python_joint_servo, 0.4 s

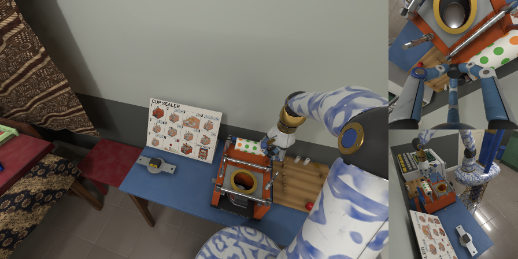R joints 5 19 7 105 -3 56 -17, 494 4 1043, 0 -1 -100, 94 35 0, 21, tips 0 -17 145, 17 11 146, -16 10 145. Torso joints 580. Base. Camera 16 176 1605, 66 21 -72, 31 -95 0
arm.servo_j([0.080, 0.338, 0.114, 1.830, -0.057, 0.974, -0.293])
arm.gripper.move(0.021)
arm.move_thumb(0.000, -0.017, 0.145)
arm.move_index(0.017, 0.011, 0.146)
arm.move_middle(-0.016, 0.010, 0.145)
torso.move(0.580)
base.move(0.000, 0.000, 0.000)

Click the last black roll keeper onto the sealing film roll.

arm.servo_j([-0.090, 0.431, 0.160, 1.661, -0.076, 1.054, -0.093])
arm.gripper.move(0.006)
arm.move_thumb(0.000, -0.001, 0.137)
arm.move_index(-0.005, -0.004, 0.133)
arm.move_middle(0.005, -0.003, 0.132)
